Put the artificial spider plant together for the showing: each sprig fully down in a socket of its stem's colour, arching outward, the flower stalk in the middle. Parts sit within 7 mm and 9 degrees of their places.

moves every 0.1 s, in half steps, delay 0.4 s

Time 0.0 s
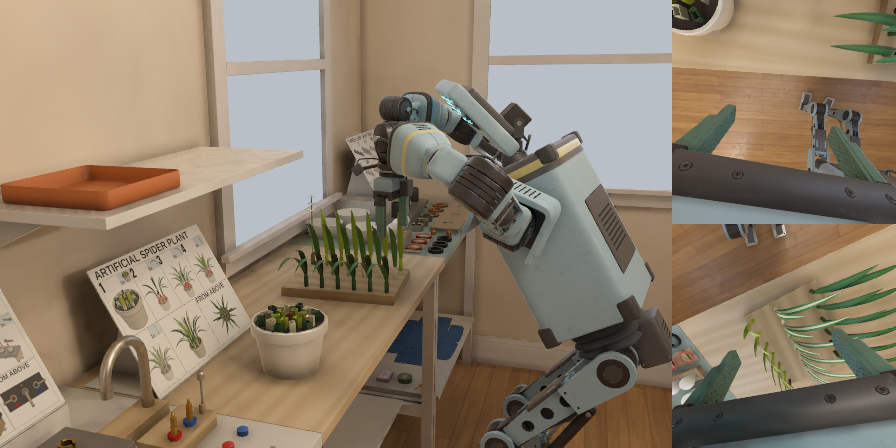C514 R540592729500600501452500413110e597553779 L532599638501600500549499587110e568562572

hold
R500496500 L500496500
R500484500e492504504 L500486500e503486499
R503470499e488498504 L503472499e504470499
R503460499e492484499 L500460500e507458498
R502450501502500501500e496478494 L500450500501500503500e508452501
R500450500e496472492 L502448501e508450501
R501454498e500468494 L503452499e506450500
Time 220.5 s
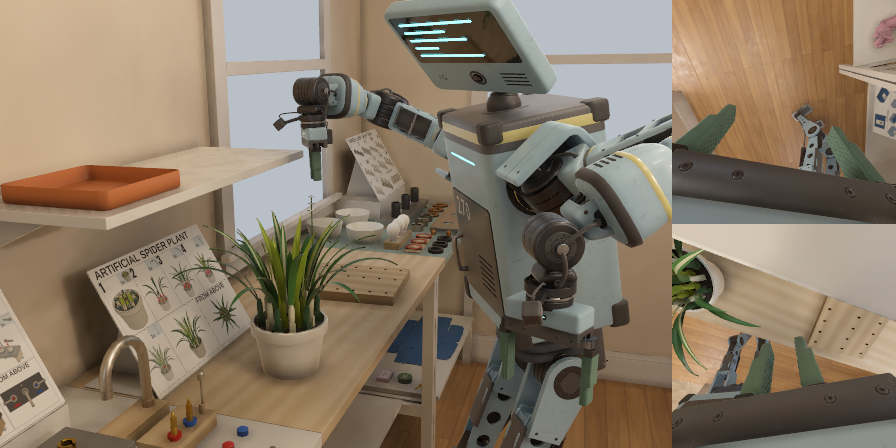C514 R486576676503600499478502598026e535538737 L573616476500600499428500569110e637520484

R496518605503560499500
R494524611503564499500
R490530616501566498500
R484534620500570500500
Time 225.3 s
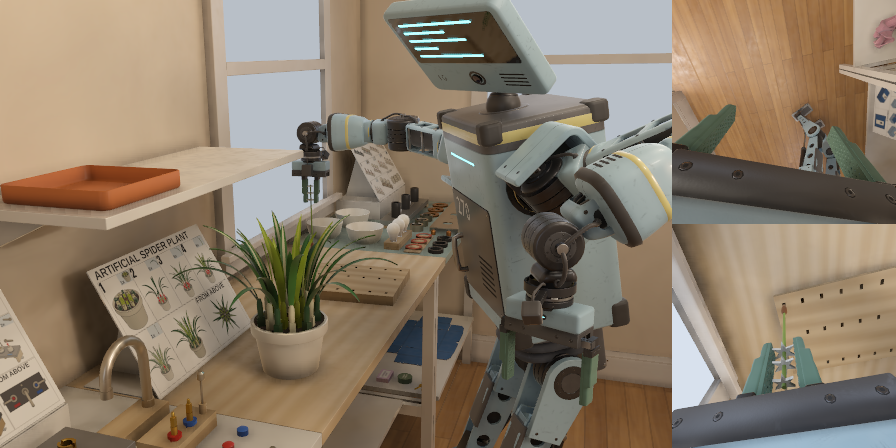C514 R477613778499600496596500473023e547555747 L573616476500600499428501569110e637520484

R503462475500498500500
R504448461500496500500
R507432441501496498500
R509422422499494497500
R511418412498494499500e517484506
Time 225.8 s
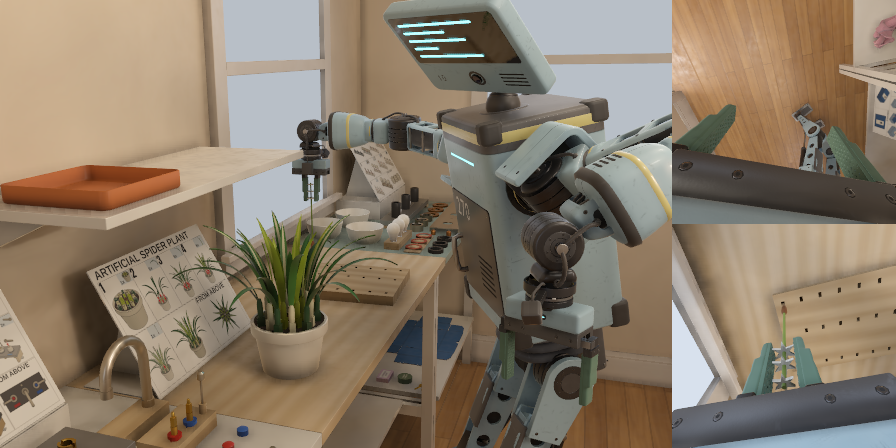C514 R477610777499600497596500473023e549554747 L573616476500600499428501569110e637520484

R510420408498494499500e512480502
R509424405498492499500
R508426401499492497500
R507428398499492497500
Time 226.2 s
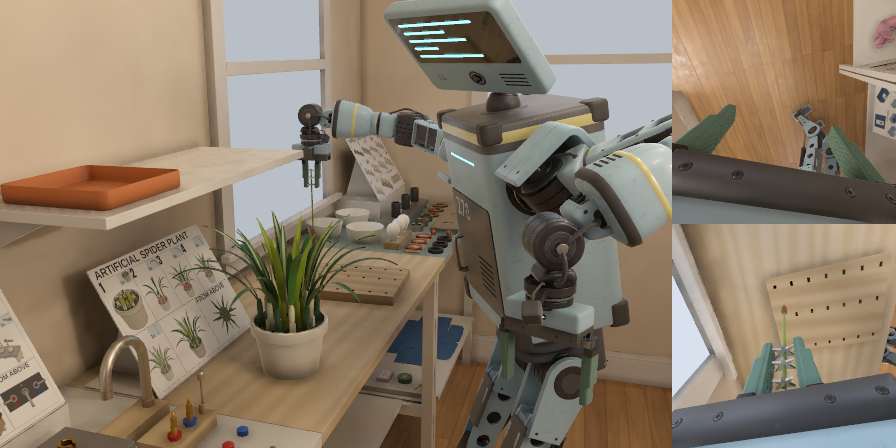C514 R479596764499600497597500476023e554552749 L573616476500600499428501569110e637520484

R506430396498492499500
R503434393498492499500
R503438393498492499500e467462480
R499442391498492499500e466458475
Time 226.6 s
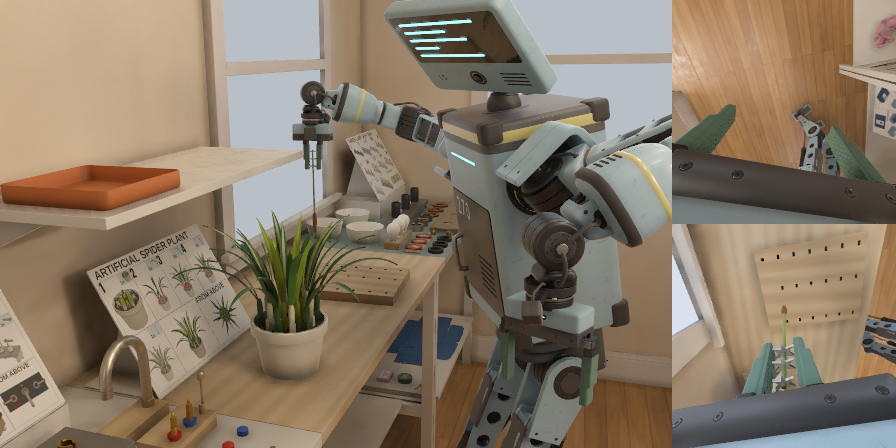C514 R481579744499600497598501481023e555548749 L573616476500600499428501569110e637520484

R498446393498492499500e460456469
R494450394498492499500e460456464
R491454390500492500500e461442456
R488458387500492500500e459442449
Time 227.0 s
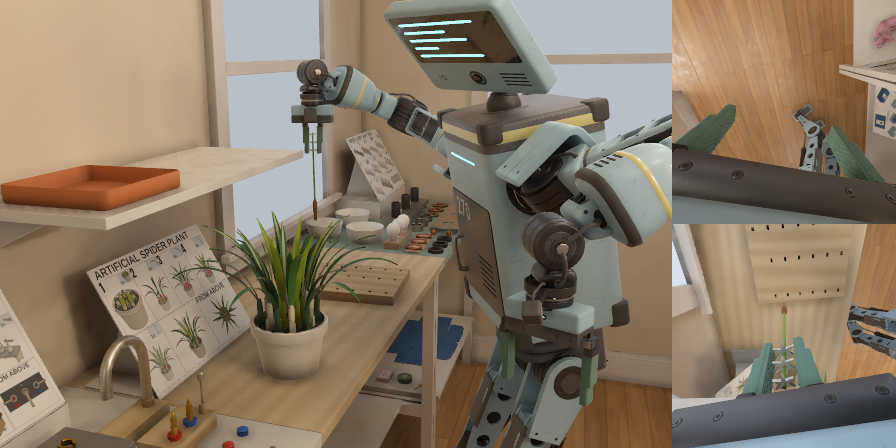C514 R482566724499600497599501486023e549541746 L573616476500600499428501569110e637520484

R487458385497490501500e459440443
R484464386497490501500e460440434
R480466384497492501500e459446426
R478474384497492501500e457458420
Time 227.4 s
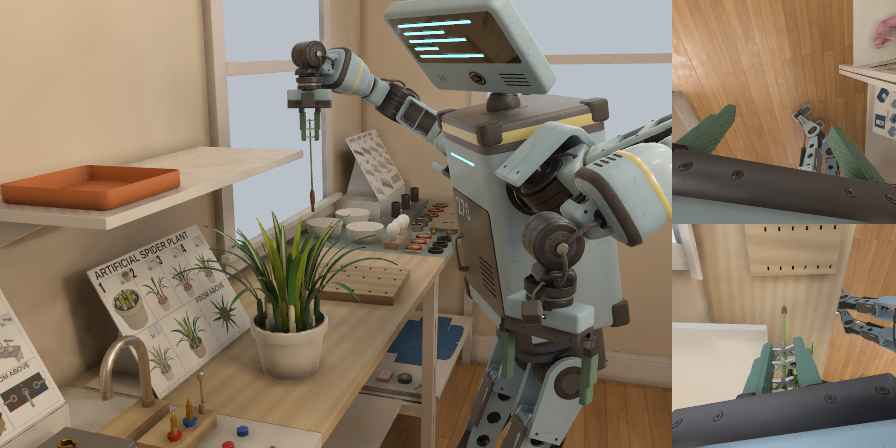C514 R481554700499600496600500492023e540530737 L573616476500600499428500569110e637520484

R477478383499492502500
R477484381499492502500
R480490380497490501500
R482502385497490501500
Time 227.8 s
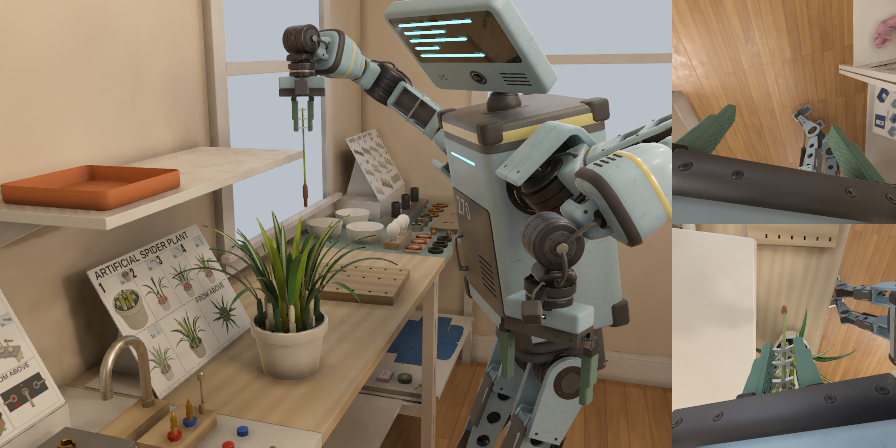C514 R478545671499600496600501500023e531518722 L573616476500600499428501569110e637520484

R484512392499492502500
R487526400499492502500
R492538406500492500500
R495548420500492500500
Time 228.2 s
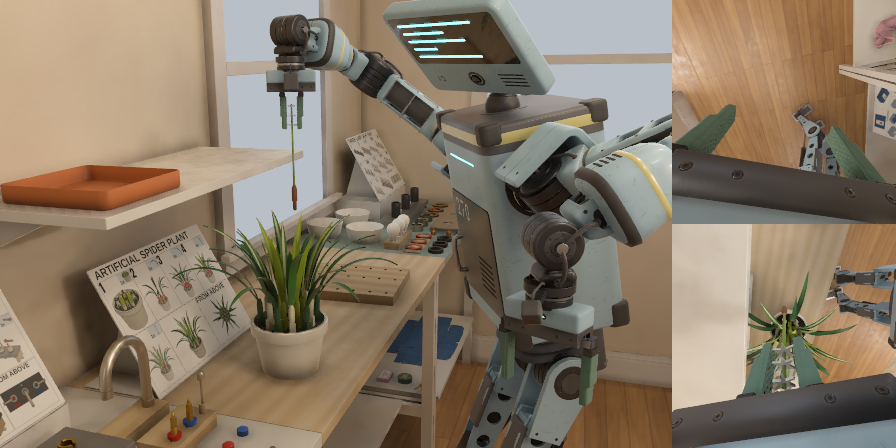C514 R473541644499600495600501506023e521511703 L573616476500600499428501569110e637520484

R499558434499492502500
R502572448497494501500
R504584459498494499500
R505598468500494500500e482530491
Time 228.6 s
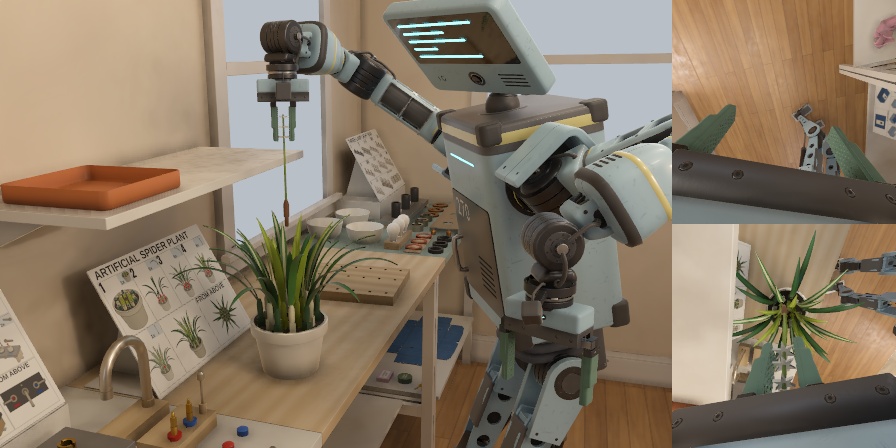C514 R470547622500600495599501513023e514512685 L573616476500600499428501569110e637520484

R504604476500494500500
R505596487
R502580494500498500500
R500554500
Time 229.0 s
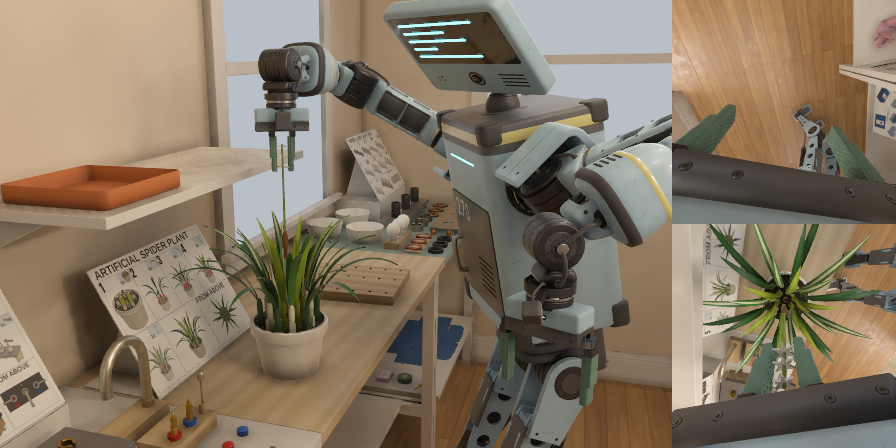C514 R471562609500600494598502518023e510518678 L573616476500600499428501569110e637520484

R499532502
R499514502
hold
hold
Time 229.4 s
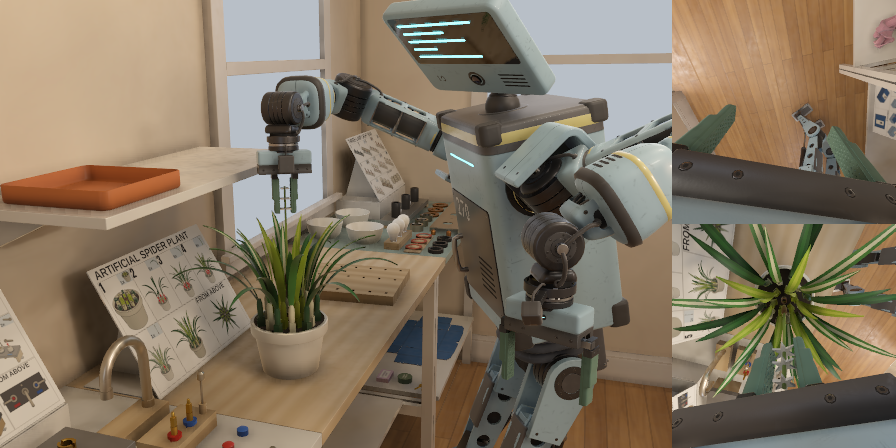C514 R472583605500600494598501522023e506525678 L573616476500600499428500569110e637520484

R501506503
R500514506
R499526504
R499534502
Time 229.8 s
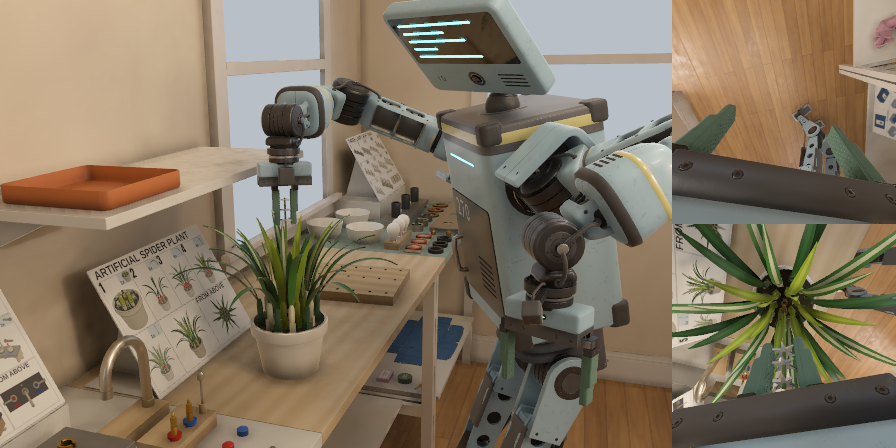C514 R472587606500600494598502522023e505527678 L573616476500600499428500569110e637520484

R500536500
R500530500
R500518500
hold
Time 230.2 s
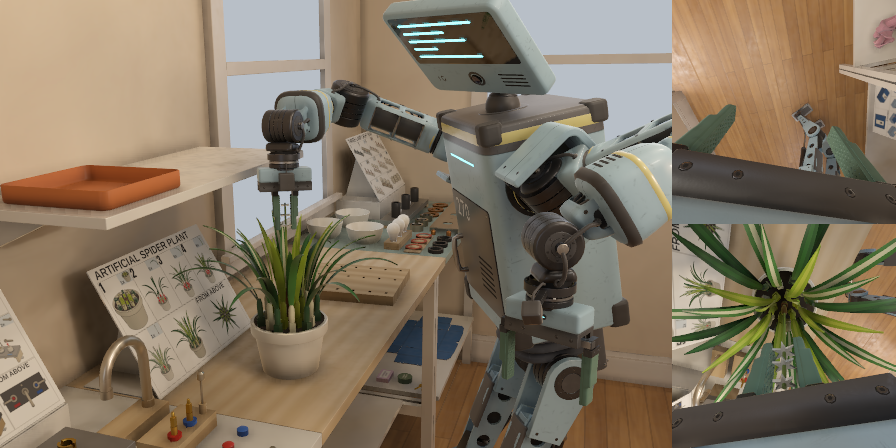C514 R472592606500600494598501522023e505528679 L573616476500600499428501569110e637520484

hold
hold
R500506500500500500511
hold
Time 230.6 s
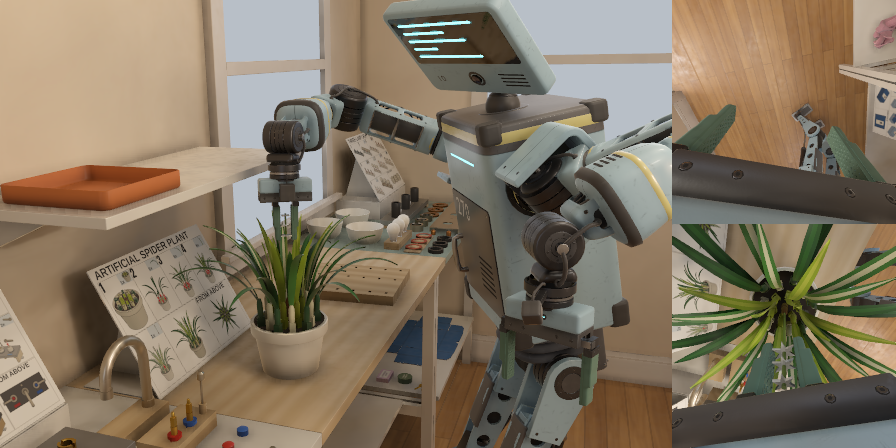C514 R472596606500600494598502522023e504531679 L573616476500600499428500569110e637520484

hold
hold
R500490500
R499478502
R501458503
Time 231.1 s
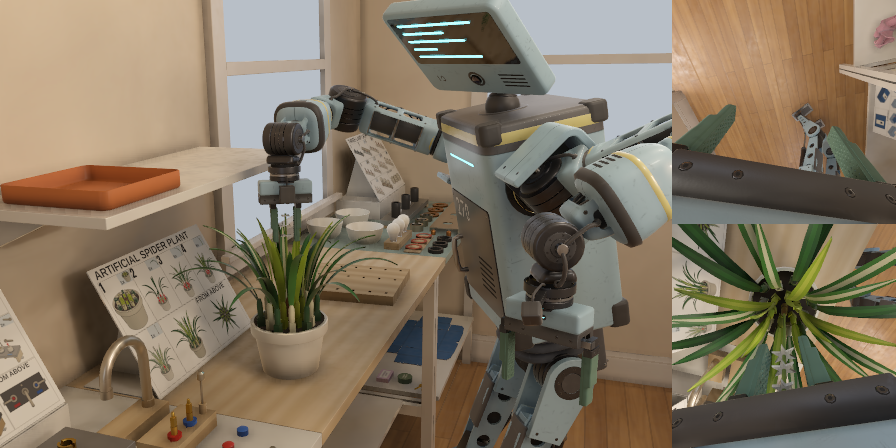C514 R472597606500600494598501522034e504531679 L573616476500600499428501569110e637520484

R501436503
R502424505
R504424508
R513436517
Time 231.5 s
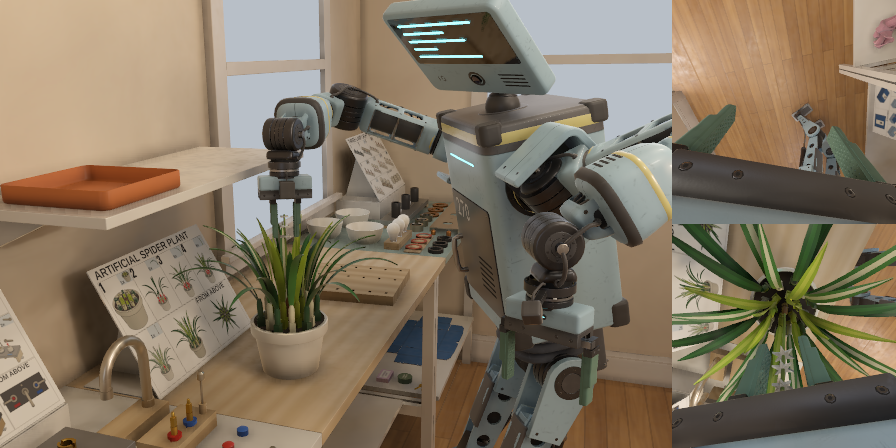C514 R472594607500600494598502522034e504530680 L573616476500600499428500569110e637520484

R526456533
R545476552500498500500
R564486574
R575492587
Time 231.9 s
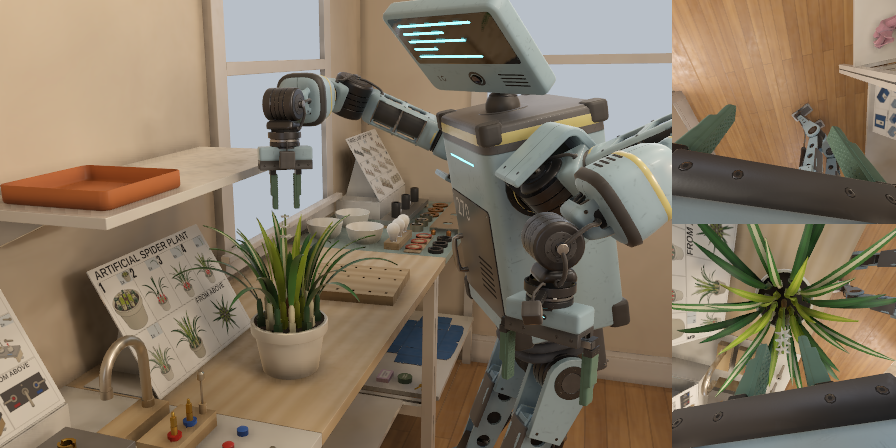C514 R472577608499600494598502522034e507524680 L573616476500600499428500569110e637520484

R580496591e549492601
R581500589501500498540
R577500587501500498540
R569502580501500498540
